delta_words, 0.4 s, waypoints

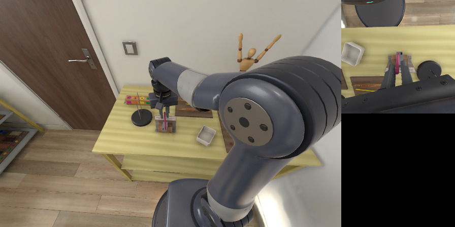R -28 452 372, 1 100 -4, -98 0 -21, 15. Base. Head 4 50. Camera 662, 0 76 64, 100 0 0

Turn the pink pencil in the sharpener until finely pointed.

R up 3 near 1 tipaway 3 ccw 5 tipleft 1 B500500500 E500499
